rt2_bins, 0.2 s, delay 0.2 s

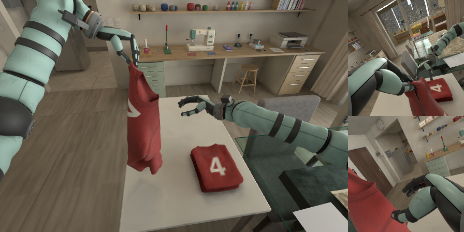R 531 -107 401, 0 96 -27, 100 0 1, 44, tips 12 11 104, 18 67 105, 3 68 105. L 542 39 565, -30 -29 -91, -39 90 -16, 0, tips 13 -35 105, 18 -42 105, 4 -39 105. Base. Head -8 38. Camera 91 -13 736, 76 -11 -64, -14 -99 0

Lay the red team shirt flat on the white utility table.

0 127 129 126 130 128 128 114 128 128 128 128 128 128 128 128 128 127 126 128 128 127 117 255 128 128 128 128 128 128 128 128 128 128 128 128 128 128
